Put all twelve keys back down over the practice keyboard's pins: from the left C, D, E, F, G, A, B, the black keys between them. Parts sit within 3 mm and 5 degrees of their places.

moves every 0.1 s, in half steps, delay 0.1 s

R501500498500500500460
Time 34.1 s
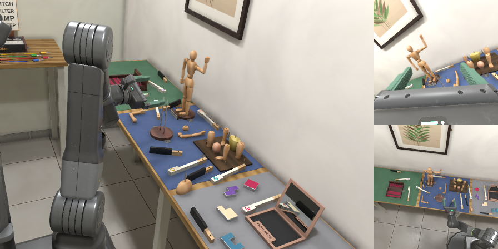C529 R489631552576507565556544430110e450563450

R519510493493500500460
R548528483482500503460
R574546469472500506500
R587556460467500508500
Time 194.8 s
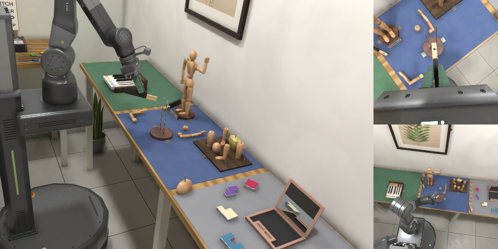C529 R472648586543590492491495401010e395520596

R469472598492502502500
R474488602493500500500
R479506605495498497500
R484518608497496493500
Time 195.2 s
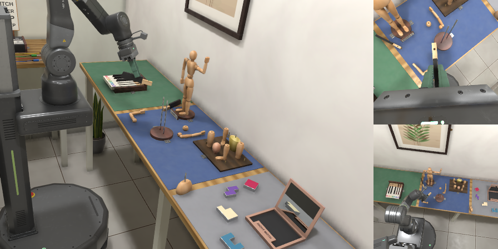C529 R465641606542589485490488401010e385520594

R487526607500494493500
R488532609503490492500
R487536607504488493500
R487538607506484494500
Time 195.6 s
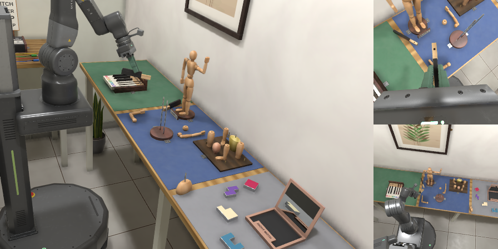C529 R462645628548587485493487401010e394521604

R485540606508482495500
R482542607508480498500
R482542607508480498500
R481542606508478498500
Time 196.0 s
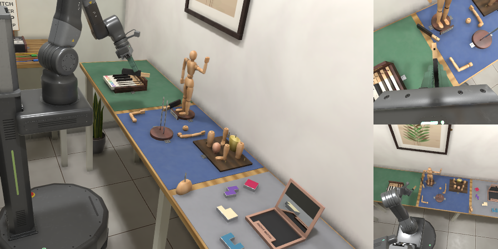C529 R459654654553585496506491401010e402526624

R479542605507476500500
R477544604506474502500
R476548603506472502500
R470552600508470503500
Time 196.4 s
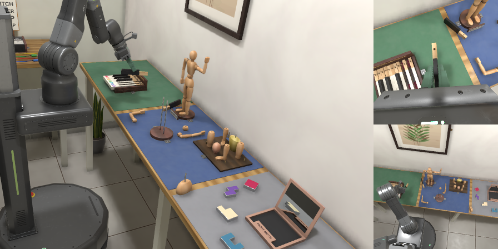C529 R454663676554584509523495403010e407532640

R468558596507470504500
R470560585504472505500
R475554562501478506500
R483544539502484504500
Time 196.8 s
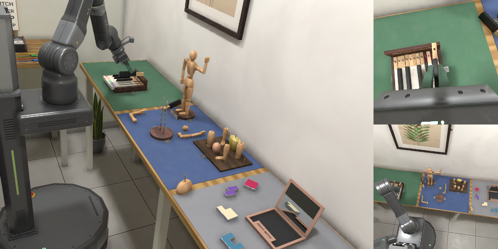C529 R448674695550584522542499409010e411541653

R492528516
R499514502
R499504497
hold
